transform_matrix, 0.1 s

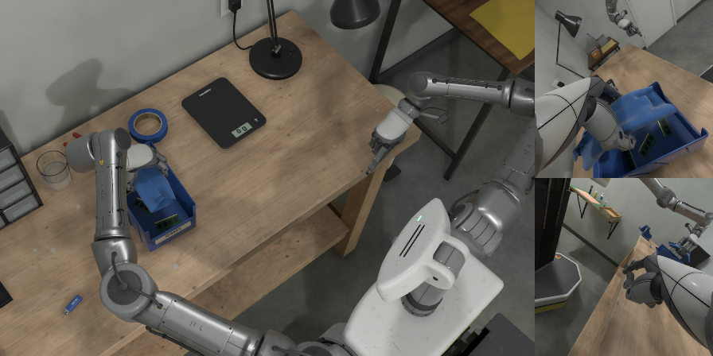R 424 -422 70, 0 18 -98, 3 98 18, 0, tips 27 86 102, 31 118 132, 5 43 71, -10 41 64. L 739 139 168, -1 -3 -100, 14 99 -3, 57, tips 12 -13 134, 25 -90 136, 6 -83 136, -12 -85 133. Base. Camera -20 543 1586, 34 -38 -86, -68 -73 5
right matrix: -1.000 0.025 0.003 0.424 0.026 0.984 0.176 -0.422 0.001 0.176 -0.984 0.070; gripper: 0.000; thumb: 0.027 0.086 0.102; index: 0.031 0.118 0.132; middle: 0.005 0.043 0.071; ring: -0.010 0.041 0.064
left matrix: -0.990 0.139 -0.010 0.739 0.139 0.990 -0.032 0.139 0.006 -0.033 -0.999 0.168; gripper: 0.057; thumb: 0.012 -0.013 0.134; index: 0.025 -0.090 0.136; middle: 0.006 -0.083 0.136; ring: -0.012 -0.085 0.133
base: 0.000 0.000 0.000

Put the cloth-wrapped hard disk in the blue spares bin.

right matrix: -1.000 0.025 0.005 0.424 0.026 0.984 0.175 -0.422 -0.001 0.175 -0.985 0.071; thumb: 0.027 0.085 0.102; middle: 0.006 0.043 0.069; ring: -0.011 0.041 0.064
left matrix: -0.991 0.137 -0.008 0.739 0.137 0.990 -0.031 0.138 0.004 -0.032 -0.999 0.169; gripper: 0.043; thumb: 0.013 -0.018 0.134; index: 0.025 -0.085 0.136
